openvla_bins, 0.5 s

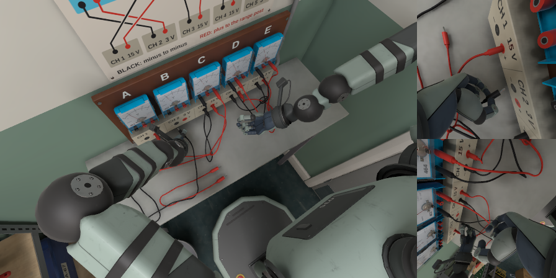R 84 -49 655, -100 5 3, 5 33 94, 11, tips 14 23 90, 14 57 91, 5 36 62, -8 34 55. L -85 -15 769, 32 -62 71, 33 -63 -70, 2, tips 17 -28 91, 17 -46 93, 6 -38 52, -9 -36 46. Base. Camera 762, -1 -38 -93

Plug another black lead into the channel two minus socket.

128 128 128 128 128 128 36 128 128 128 128 128 128 128 128 128 128 128 128 125 120 129 131 129 135 0 128 128 128 128 128 128 128 128 128 128 128 128 128 128 128
